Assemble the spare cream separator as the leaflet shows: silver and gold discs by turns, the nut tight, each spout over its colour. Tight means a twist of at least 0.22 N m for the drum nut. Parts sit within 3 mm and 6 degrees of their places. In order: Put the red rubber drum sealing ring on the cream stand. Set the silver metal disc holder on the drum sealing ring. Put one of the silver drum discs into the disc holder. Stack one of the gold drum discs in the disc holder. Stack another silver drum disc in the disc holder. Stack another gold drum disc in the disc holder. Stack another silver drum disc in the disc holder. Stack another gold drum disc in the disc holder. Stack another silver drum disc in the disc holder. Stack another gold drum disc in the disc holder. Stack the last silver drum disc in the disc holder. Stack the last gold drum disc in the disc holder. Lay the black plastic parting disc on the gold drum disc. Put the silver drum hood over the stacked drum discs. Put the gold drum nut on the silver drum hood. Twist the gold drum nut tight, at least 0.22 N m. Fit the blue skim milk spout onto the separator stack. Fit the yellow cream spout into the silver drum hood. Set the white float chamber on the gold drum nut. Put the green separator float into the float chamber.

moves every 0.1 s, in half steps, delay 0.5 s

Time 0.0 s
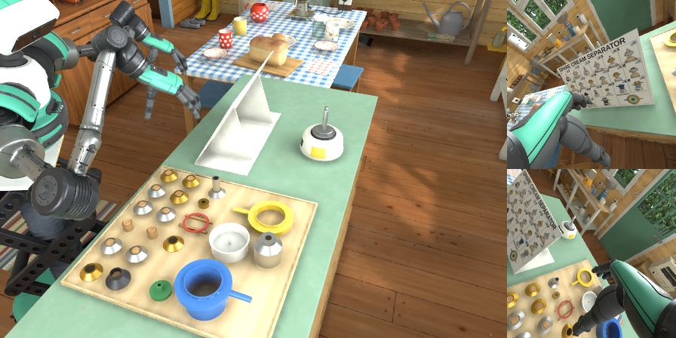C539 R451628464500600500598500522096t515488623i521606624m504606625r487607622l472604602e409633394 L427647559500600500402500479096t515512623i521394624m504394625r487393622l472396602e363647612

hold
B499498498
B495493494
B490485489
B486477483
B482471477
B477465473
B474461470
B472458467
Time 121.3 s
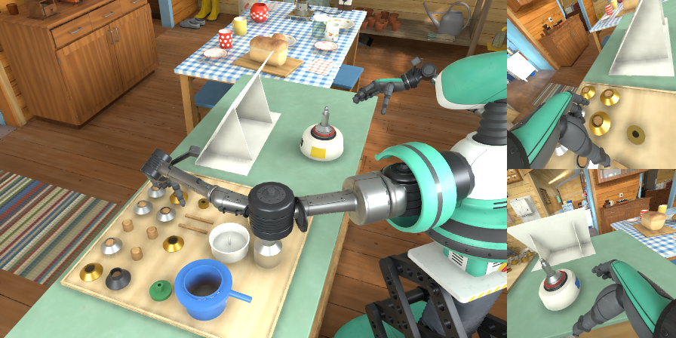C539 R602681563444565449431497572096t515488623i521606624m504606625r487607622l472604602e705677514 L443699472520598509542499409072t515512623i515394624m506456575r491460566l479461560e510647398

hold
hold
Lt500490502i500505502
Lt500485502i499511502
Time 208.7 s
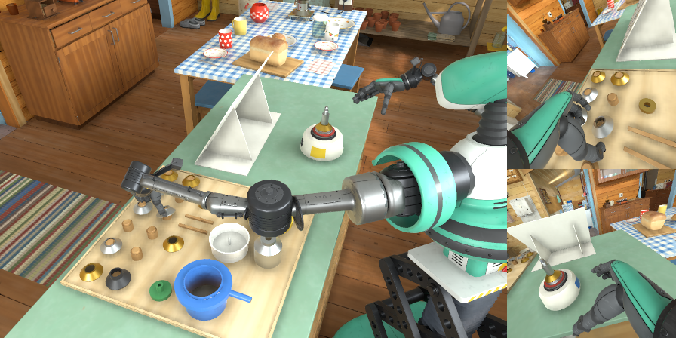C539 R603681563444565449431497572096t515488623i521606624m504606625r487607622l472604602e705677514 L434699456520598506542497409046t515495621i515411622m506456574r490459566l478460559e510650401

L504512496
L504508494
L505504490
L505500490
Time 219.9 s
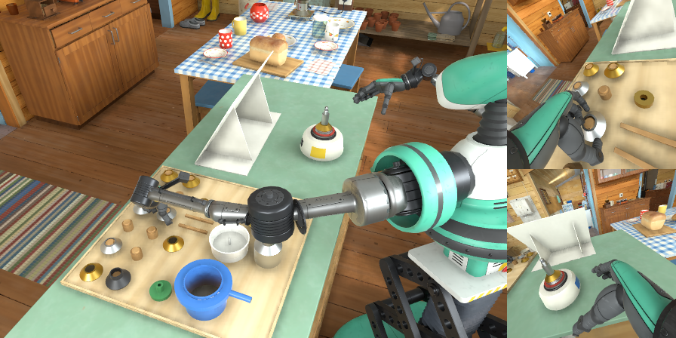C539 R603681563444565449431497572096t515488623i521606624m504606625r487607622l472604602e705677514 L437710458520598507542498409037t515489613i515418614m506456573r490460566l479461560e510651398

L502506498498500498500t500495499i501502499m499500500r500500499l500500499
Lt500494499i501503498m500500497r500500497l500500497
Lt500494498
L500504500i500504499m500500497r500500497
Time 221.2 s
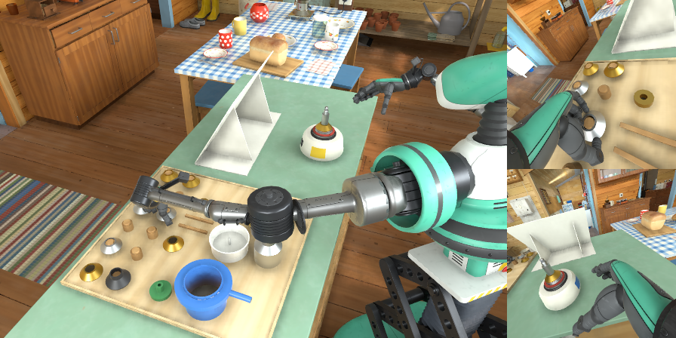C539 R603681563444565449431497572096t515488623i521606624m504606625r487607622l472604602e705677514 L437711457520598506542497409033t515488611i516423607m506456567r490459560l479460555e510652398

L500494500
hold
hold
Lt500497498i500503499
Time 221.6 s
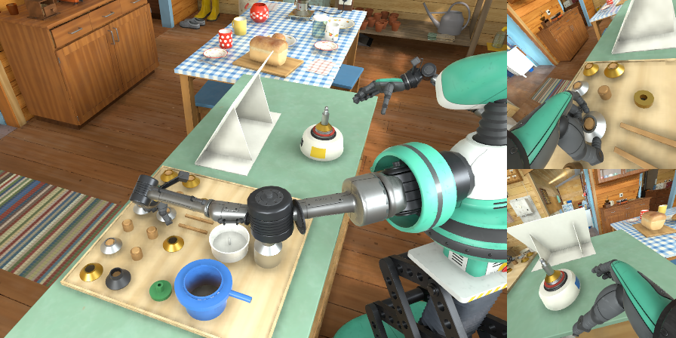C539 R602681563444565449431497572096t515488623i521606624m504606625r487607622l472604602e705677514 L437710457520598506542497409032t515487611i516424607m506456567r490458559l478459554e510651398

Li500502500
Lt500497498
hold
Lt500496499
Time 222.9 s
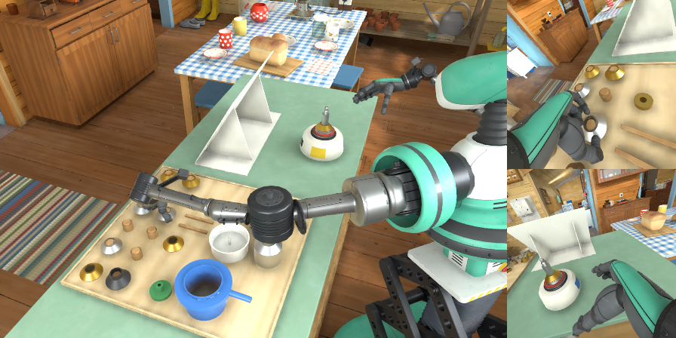C539 R602681563444565449431497572096t515488623i521606624m504606625r487607622l472604602e705677514 L437707458520598507542498409028t515485610i517428607m506456567r490458559l478460554e510650397

Lr500500502l500500501
Lr500500502
hold
Lr500499501
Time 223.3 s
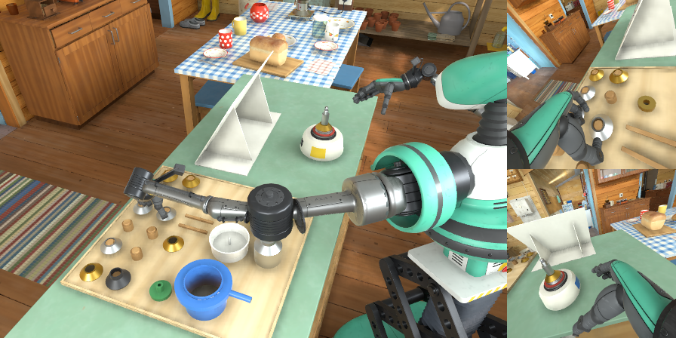C539 R603681563444565449431497572096t515488623i521606624m504606625r487607622l472604602e705677514 L435702456520598507542498409035t515488612i515420611m506456573r490460563l479461557e510650399

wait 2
L508508503
L514520507
L514530507
L510532505
L506528502
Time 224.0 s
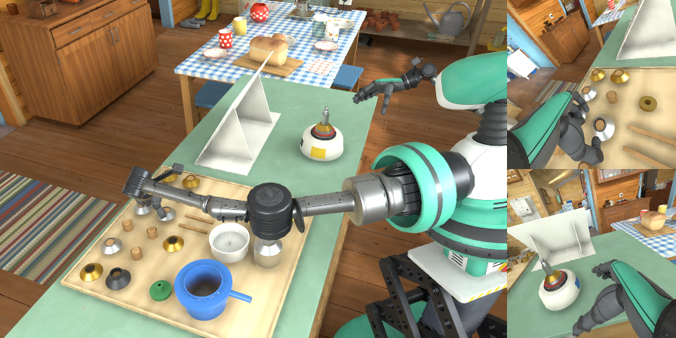C539 R602681563444565449431497572096t515488623i521606624m504606625r487607622l472604602e705677514 L434702456520598507542498409034t515487610i515419611m506457574r490460566l479461559e510651400

L502520500
L500512500
L500506500
hold
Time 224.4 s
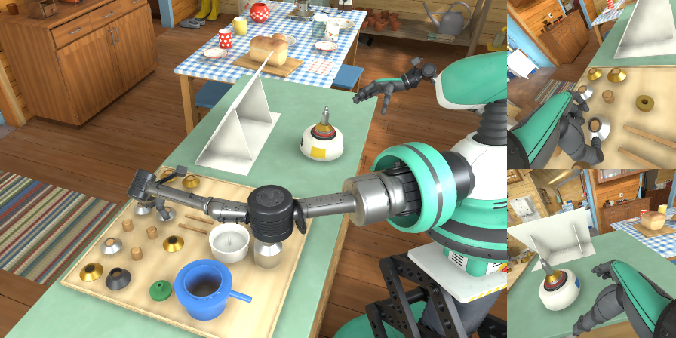C539 R603681563444565449431497572096t515488623i521606624m504606625r487607622l472604602e705677514 L436705457520598507542498409034t515487610i515419611m506457574r490460566l479461559e510650398

hold
Lm500500501
hold
Lt500501501
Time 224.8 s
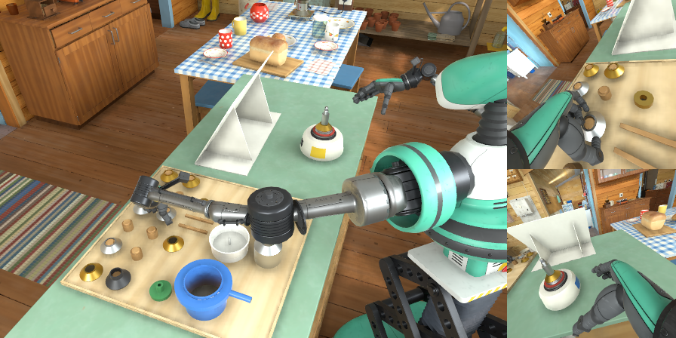C539 R603681563444565449431497572096t515488623i521606624m504606625r487607622l472604602e705677514 L437710458520598507542498409034t515487610i515419611m506457574r490460566l479461559e510651397

hold
Lm500500502
L500504500502500500500
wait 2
Li501503497
Li501505497m500500501
hold
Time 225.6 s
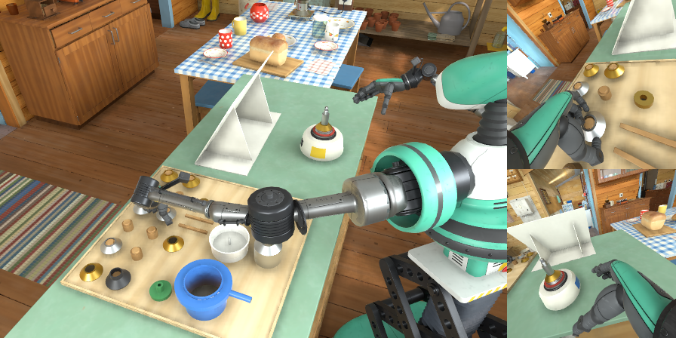C539 R603681563444565449431497572096t515488623i521606624m504606625r487607622l472604602e705677514 L437710458519598508542499409035t515488611i515419611m506457574r490460566l479461559e510651397

Li500504499
Lt500498500i500502499m500499500
Lt500495500i500504499m500499499r500500499l500499499
Lt500494500m500500498r500500497l500499498
Lt500495499i501505499m500500497l501500497
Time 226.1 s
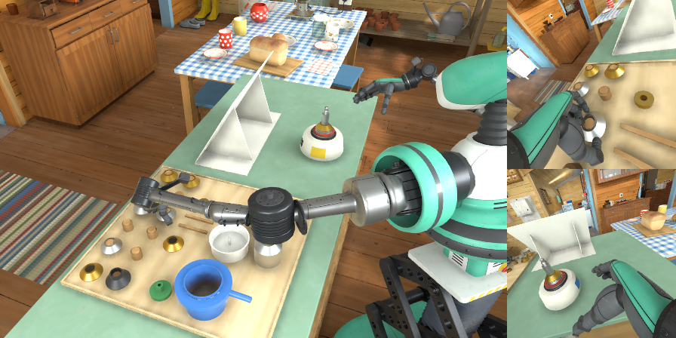C539 R603681563444565449431497572096t515488623i521606624m504606625r487607622l472604602e705677514 L437710458519598508543500409033t515488611i516423608m506457574r490460566l479461559e510651397

Lm500500497r500500497l501500497
Lm500500497r500500497
Lm500500497l500499498
hold
Lr500499499
L500500498
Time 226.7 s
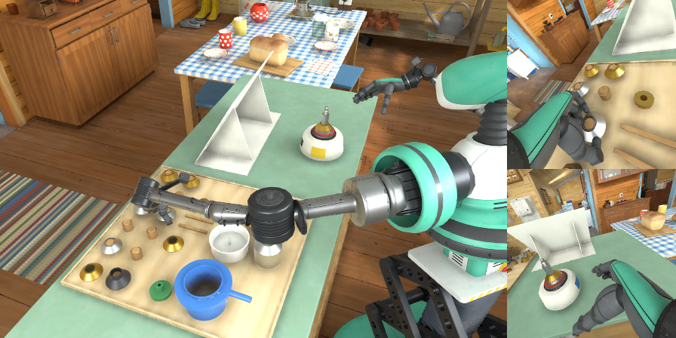C539 R603681563444565449431497572096t515488623i521606624m504606625r487607622l472604602e705677514 L437710458519598508542499409032t515487611i516424608m506457571r490460564l479461557e510651397

hold
L500498500
L500496500t500494500m500499499r499499499l500500499
L500494500t500493499i500506498m500499498r499499498l500499498
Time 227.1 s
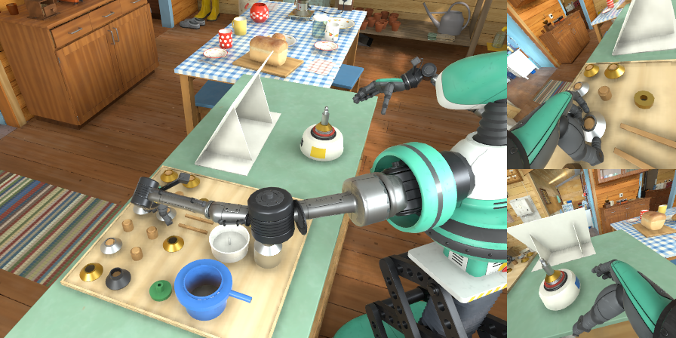C539 R603681563444565449431497572096t515488623i521606624m504606625r487607622l472604602e705677514 L437710458519598509543500409032t515487610i516424608m506456568r490460561l479460555e510651397

L500494500
L500492500t500492499i501507498m500500497r500499497l500499498
hold
Lt500493498i501506499
Lt501492497r500499499l500500499
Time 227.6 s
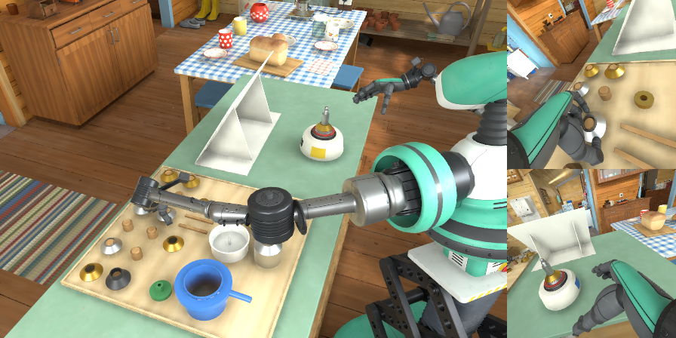C539 R603681563444565449431497572096t515488623i521606624m504606625r487607622l472604602e705677514 L437710458519598508542499409032t515487610i516424608m506456567r490459560l479460554e510651397

Lt501492496m500499499
hold
hold
L500490504t500496499i500502500
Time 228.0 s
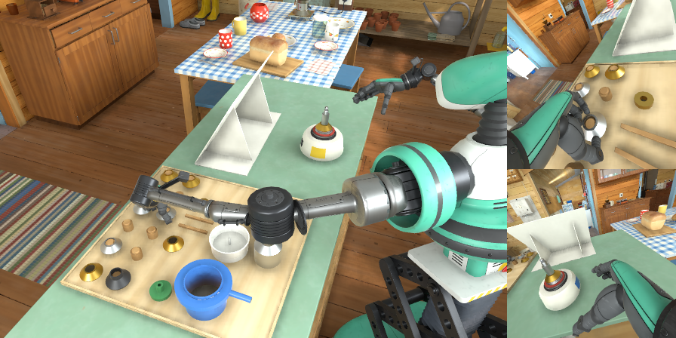C539 R602681563444565449431497572096t515488623i521606624m504606625r487607622l472604602e705677514 L437709457519598508542499409029t515485610i517428606m506456564r490458557l478458552e511651397

L498480504t499500500i500501500m500501501
L496474500498500500500t499505505i499494500m500501503r500501502l500500501
L492474497t499507508i498489506m500501506r500502503l501501504
L488478493t499505505i498490506m500500506r500503504l500501503
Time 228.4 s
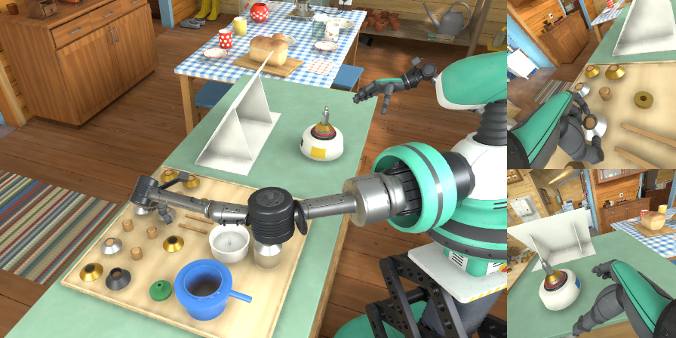C539 R603681563444565449431497572096t515488623i521606624m504606625r487607622l472604602e705677514 L437709457519598508542499409029t516485609i517429607m506455563r490457556l478458551e511651397

L488484493t499502500i499494504m500500506r500501505l501502505
L492492497t500499497m500501505l500500503
Lt500499497m500501504r500500504l500500503
Lr500500502l500500502
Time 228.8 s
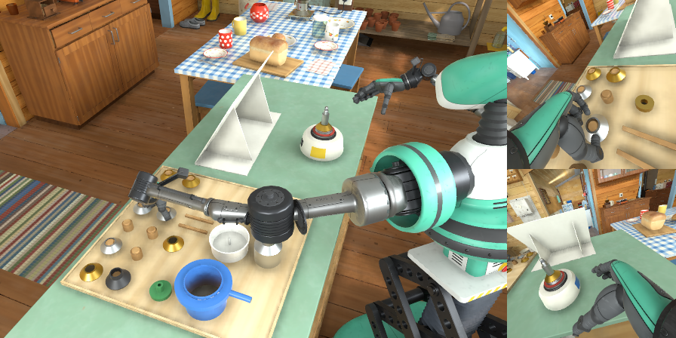C539 R603681563444565449431497572096t515488623i521606624m504606625r487607622l472604602e705677514 L436705458519598508542499409027t516484610i517429607m506455564r490457557l478458551e510650397

Lr500500502
Lr500500502
Ll501500501
hold
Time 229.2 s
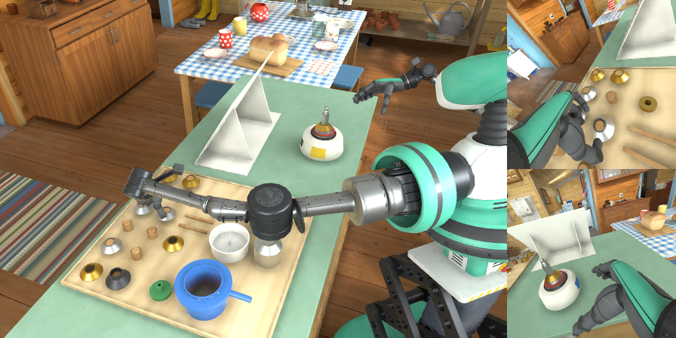C539 R602681563444565449431497572096t515488623i521606624m504606625r487607622l472604602e705677514 L434702457519598508542499409036t515489613i515419613m506456572r490459562l478460556e510651400

hold
L508508501l500501501
L516518505
L516528505
L512532503
L506530502
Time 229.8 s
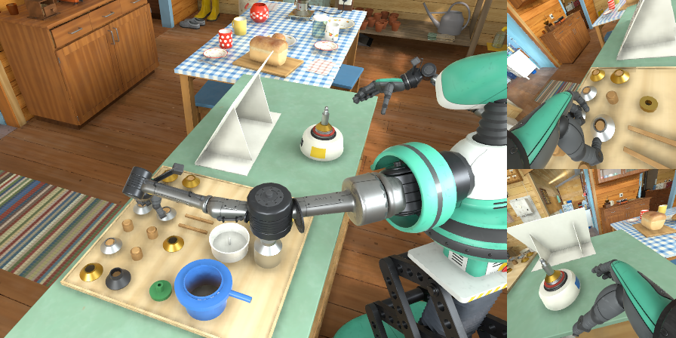C539 R602681563444565449431497572096t515488623i521606624m504606625r487607622l472604602e705677514 L434702457519598508542499409035t515488612i515418613m506457574r490459566l479460559e510651400

L502522500
L500512500
L500506500
Lm500500501
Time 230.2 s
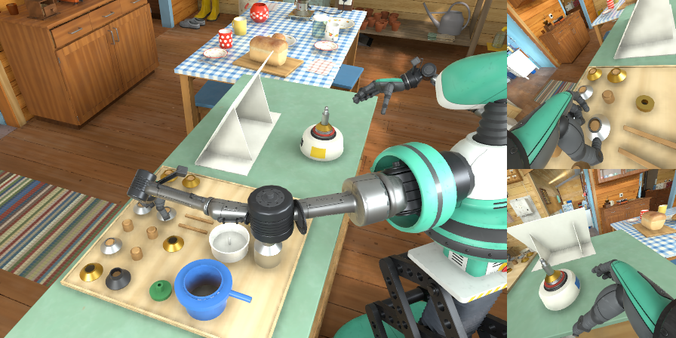C539 R603681563444565449431497572096t515488623i521606624m504606625r487607622l472604602e705677514 L436705457519598507542499409035t515488612i515418613m506457574r490459566l478461560e510650397

hold
hold
Li501505495
hold
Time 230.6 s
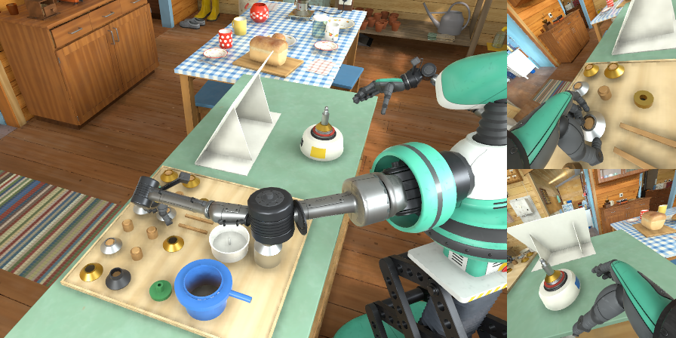C539 R603681563444565449431497572096t515488623i521606624m504606625r487607622l472604602e705677514 L437710458519598508542499409036t515488612i515418612m506457573r490459566l478461560e511651397

Li501504496
Li500503499
Lt500494499m500500501r500500499l501500499
Lm500500499r500500498l501499498
Lt501494498i501504499m500500498r500500497
Lr500500497l500500498
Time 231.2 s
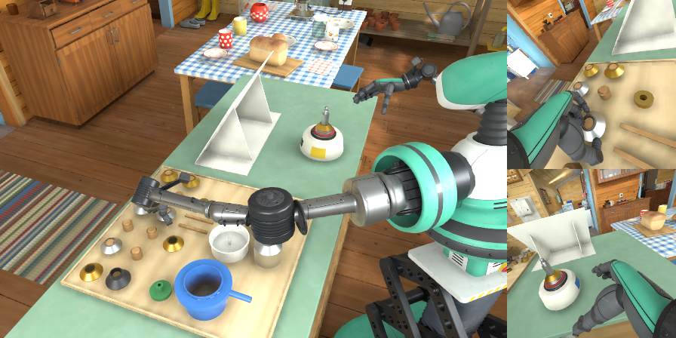C539 R603681563444565449431497572096t515488623i521606624m504606625r487607622l472604602e705677514 L437710458519598508543499410034t515488612i516423608m506457573r490459566l478461560e511651397

Lt500495498m500500498l500500498
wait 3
L500500500t500495499i500505498m500500499r500499499
Lt500494499i500506498l500499499
hold
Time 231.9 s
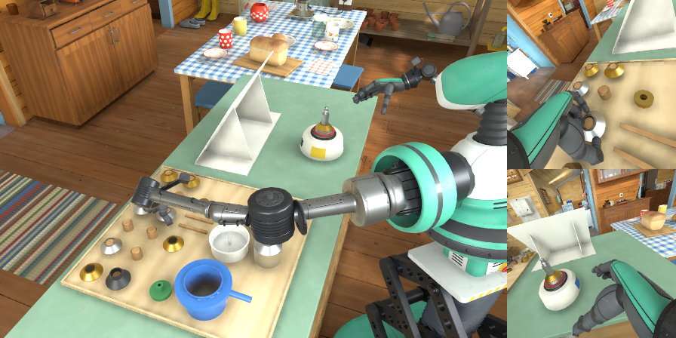C539 R603681563444565449431497572096t515488623i521606624m504606625r487607622l472604602e705677514 L437710458519598508543499409032t515486610i516423608m506457570r490460563l479461557e511651397

L500498500t500492499i501508498m500499498r500500498l500499498
L500496502
L500494502t500491499i501509498m500499498
L500494500t500490498i501509497m500500498r500499498l500500499
L500492498
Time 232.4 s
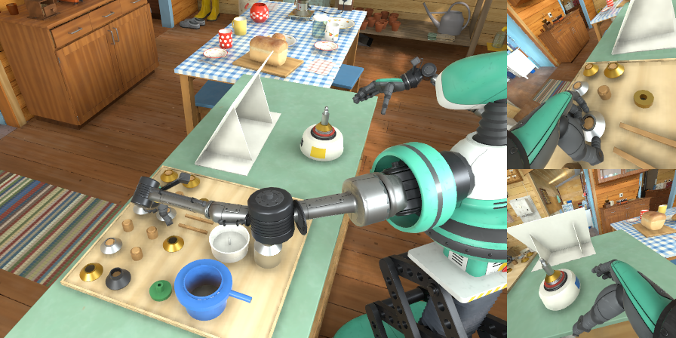C539 R603681563444565449431497572096t515488623i521606624m504606625r487607622l472604602e705677514 L437710458519598507542499409032t515486609i516423608m506457569r490459562l479460556e511651397

L500490500t501488498i502511497m500500498l500500499
hold
Lt500486498i502512496r499499499l500499499
hold
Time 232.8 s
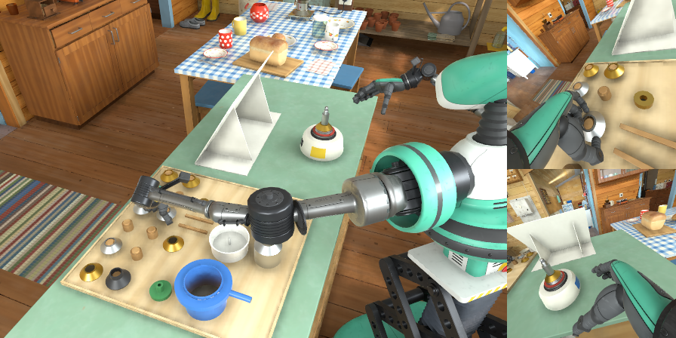C539 R602681563444565449431497572096t515488623i521606624m504606625r487607622l472604602e705677514 L437710458519598507542499409032t515487610i516423608m506456567r490459560l478459554e510651397

Lt500485497i502513495m500500498r500499498l500499498
hold
hold
L500492500
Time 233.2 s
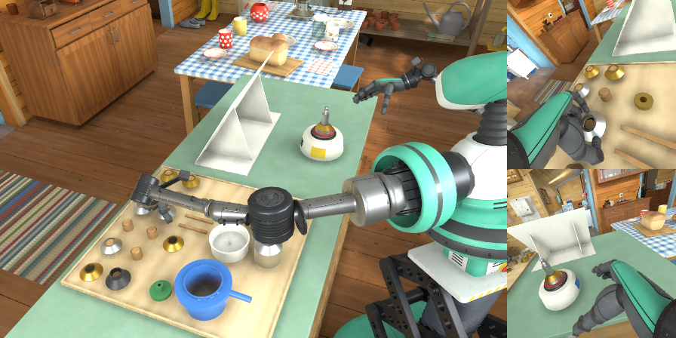C539 R603681563444565449431497572096t515488623i521606624m504606625r487607622l472604602e705677514 L437709458519598508542499409032t516486610i516423608m506456565r490458558l478459553e511651397

L500484500
L500472498
L500466498
L500468500
L500476502500500498500
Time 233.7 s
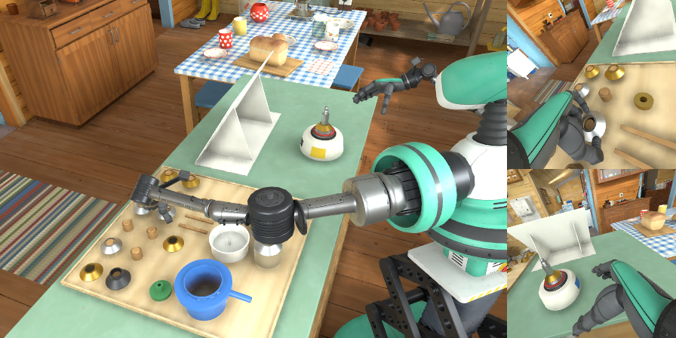C539 R603681563444565449431497572096t515488623i521606624m504606625r487607622l472604602e705677514 L437709458519598508542499409032t516486610i516423608m507456563r490457556l478458551e511651397

L502486500
hold
hold
hold
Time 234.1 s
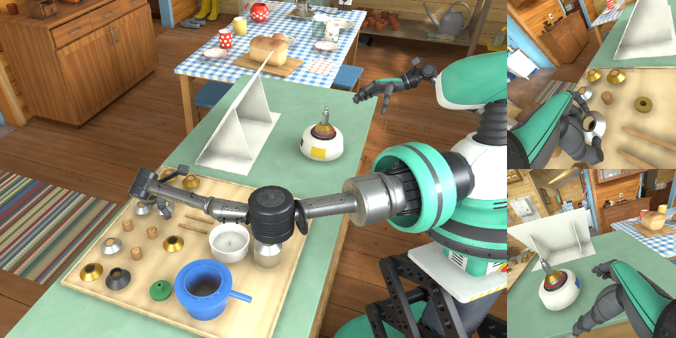C539 R603681563444565449431497572096t515488623i521606624m504606625r487607622l472604602e705677514 L437703458519598508542499409032t516486610i516423608m507456563r490457556l478458551e511649396

L514492507500502500500
L535484516
L564478526498504500500
L588476534498504500500
L603476541498506500500e523456446
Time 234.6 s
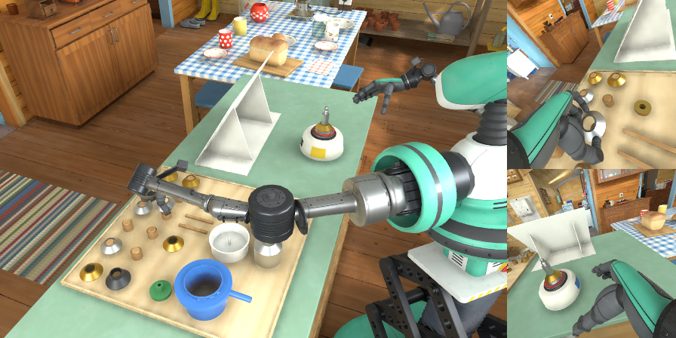C539 R602681563444565449431497572096t515488623i521606624m504606625r487607622l472604602e705677514 L437700458520598507542498409032t516486610i516423608m507456563r490457556l478458551e511649396

L605474545500506498500e523462456
L603474549500506498500e518474469
L604476551498506498500e513478481
L602472555500506498500
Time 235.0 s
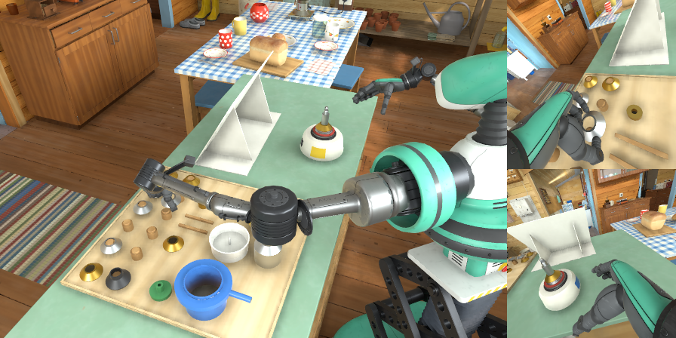C539 R602681563444565449431497572096t515488623i521606624m504606625r487607622l472604602e705677514 L444698461520598506541498409032t516486610i516423608m507456563r490457556l478458551e512644390

L602474555498506498500
L600474558498506500500
L598472560498506500500
L596474562500506498500
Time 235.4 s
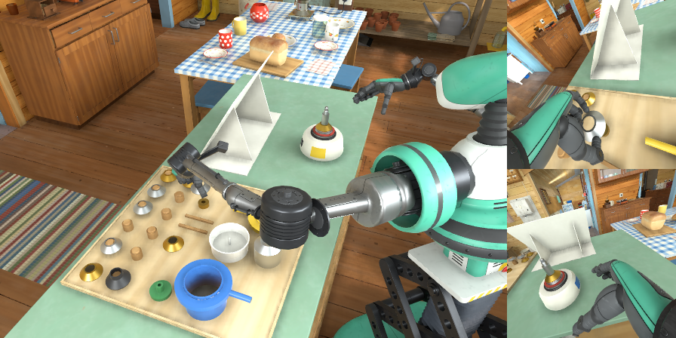C539 R603681563444565449431497572096t515488623i521606624m504606625r487607622l472604602e705677514 L465693469520598504537496407032t516486610i516423608m507456563r490457556l478458551e516636381

L596474564500506498500
L595474566500506498500
L593474568498506498500
L591476570498506498500
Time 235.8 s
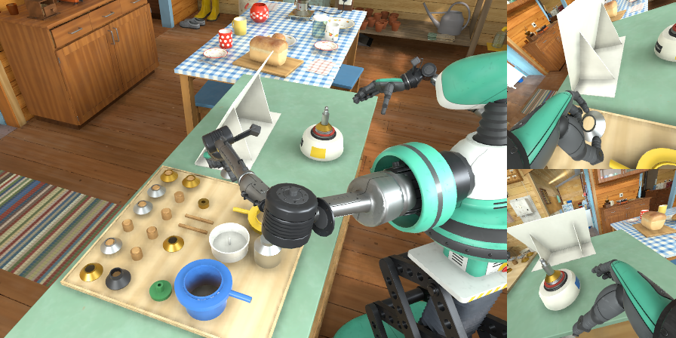C539 R603681563444565449431497572096t515488623i521606624m504606625r487607622l472604602e705677514 L486688480520598502534495406032t516486610i516423608m507456563r490457556l478458551e517633380

L591474570498506500500
L589474572498506500500
L589474574498506500500e496566617
L587476576498506500500e506548622
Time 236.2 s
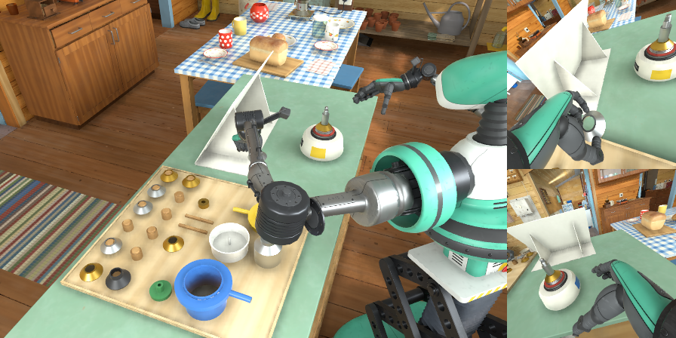C539 R603681563444565449431497572096t515488623i521606624m504606625r487607622l472604602e705677514 L506683493521598500530494405032t516486610i516423608m507456563r490457556l478458551e514638386

L585474579500508500500e514530619
L583474579500506500500
L581474579498506500500
L581474581498506500500
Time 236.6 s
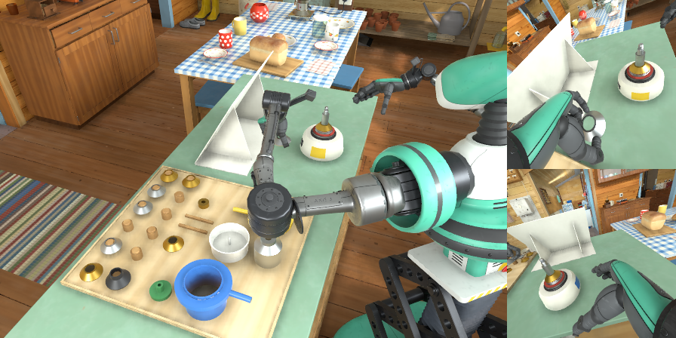C539 R602681563444565449431497572096t515488623i521606624m504606625r487607622l472604602e705677514 L525677507521598498526492404032t516486610i516423608m507456563r490457556l478458551e510653404

L577478581498506500500
L569486574494504500500
L554498561488504499500
L531520538478502495500
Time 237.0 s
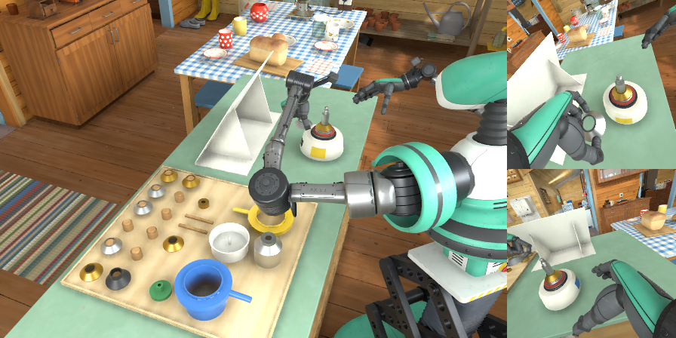C539 R602681563444565449431497572096t515488623i521606624m504606625r487607622l472604602e705677514 L542672523521598495521491403032t516486610i516423608m507456563r490457556l478458551e512661429

L511538515470500494500
L500542502470500494500
L498536500474500496500t499485497i502514495m500499500
L498524500482500497500
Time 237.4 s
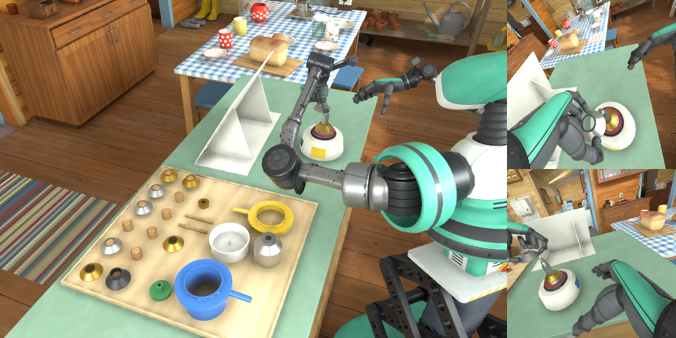C539 R603681563444565449431497572096t515488623i521606624m504606625r487607622l472604602e705677514 L557668537521597492518488402032t516486610i516423608m507456563r490457556l478458551e522660451

L500514500490500499500
hold
hold
hold
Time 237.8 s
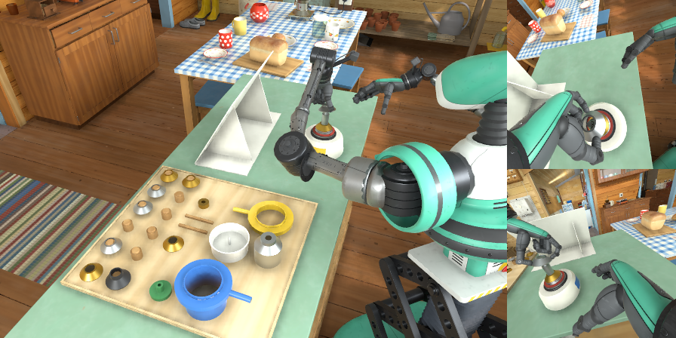C539 R603681563444565449431497572096t515488623i521606624m504606625r487607622l472604602e705677514 L563674543524593472515468407032t516486610i516423608m507456563r490457556l478458551e529658461

L500502498498500502500
L500504500498500504500
L502504500498500504500
L502502500498500504500
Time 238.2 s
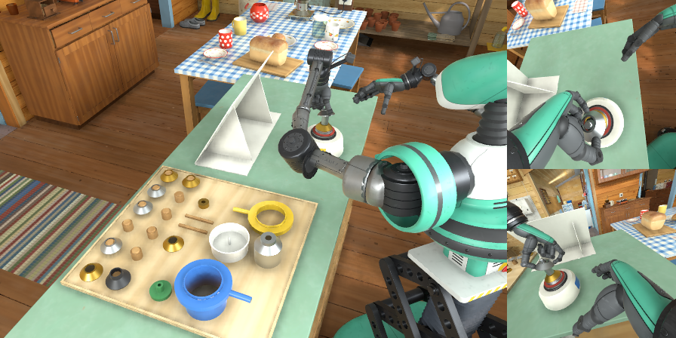C539 R603681563444565449431497572096t515488623i521606624m504606625r487607622l472604602e705677514 L563677543526590464515459410032t515487610i516423608m506455563r490457556l478458551e532658464

L500504500
L500504500
L500506500
L500506498
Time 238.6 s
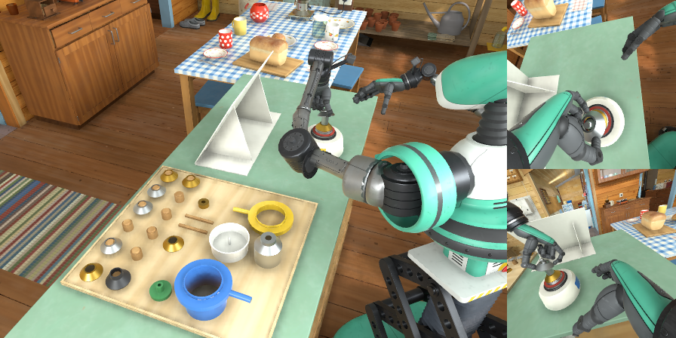C539 R603681563444565449431497572096t515488623i521606624m504606625r487607622l472604602e705677514 L562678543524590463516459410032t515487610i516423608m506455563r490457556l478458551e532658464

L500506498
L502506498
L502504498504500500500
L502504496508500501500
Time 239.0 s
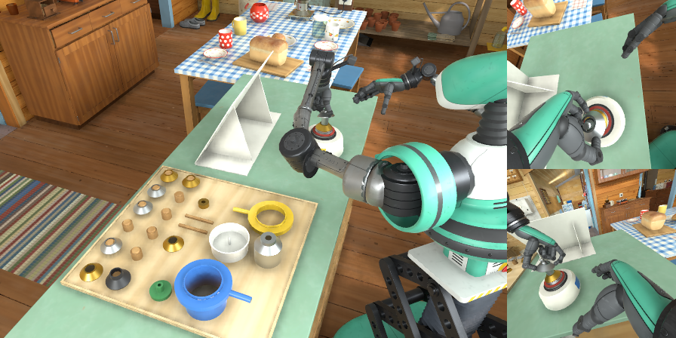C539 R603681563444565449431497572096t515488623i521606624m504606625r487607622l472604602e705677514 L563679543523590462516458411033t515487610i516423608m506455563r490457556l478458551e532658464

L500502496514500503500
L500502498520500505500e476510472
L502502498524500504500
L502504498524500504500
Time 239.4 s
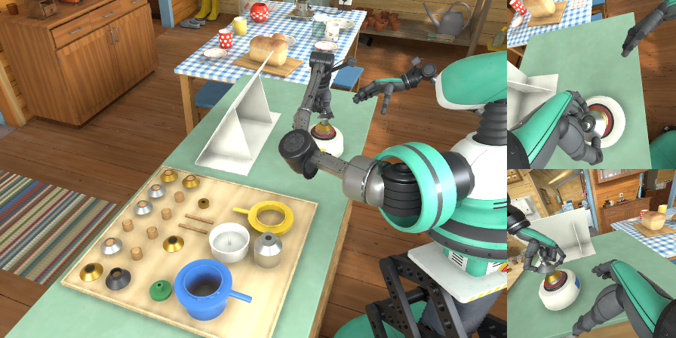C539 R603681563444565449431497572096t515488623i521606624m504606625r487607622l472604602e705677514 L563681543523590462516459410033t515487610i516423608m506455563r490457556l478458551e532659464

L502504498522502503500
L504506498520502503500
L504506498516500503500
L504508500510500503500
